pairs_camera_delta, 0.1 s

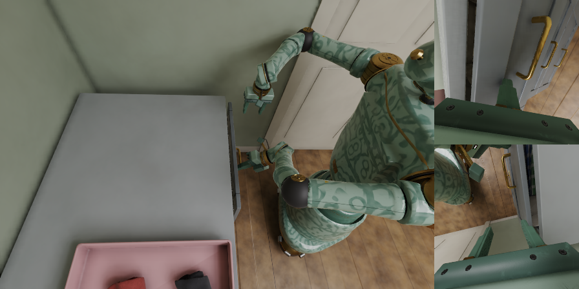R 157 -149 976, -12 54 84, -99 -4 -12, 60. L 98 104 997, -80 35 49, 60 43 68, 0. Base. Camera 1590, 6 -54 -84

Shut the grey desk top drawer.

R: position x=-1 y=+0 z=+1 rotation rx=+0.0 ry=+0.1 rz=+0.0 | L: position x=-12 y=+2 z=+1 rotation rx=+0.0 ry=-0.6 rz=+0.3 | base forward=+0 left=+0 turn_left=+0.0
